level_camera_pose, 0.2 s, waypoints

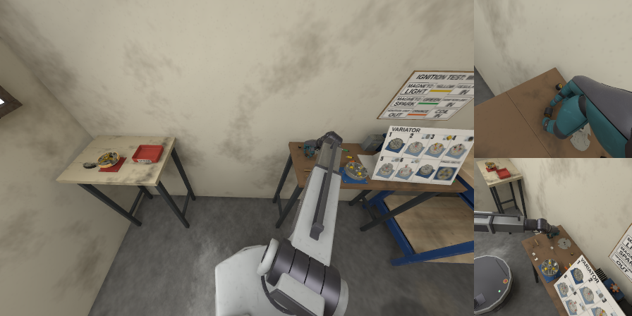R 444 740 679, 8 100 -4, -27 6 96, 12, tips 15 26 122, 15 69 123, 6 36 87, -9 31 78, -19 32 70. Base. Camera 760, 0 75 66, 100 0 0
R611685420508600496473506596012t500500500i500500500m500500500r500500500l500500500 B500500500

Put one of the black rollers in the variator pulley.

R611685420500600500458500591012m500500499l501500500
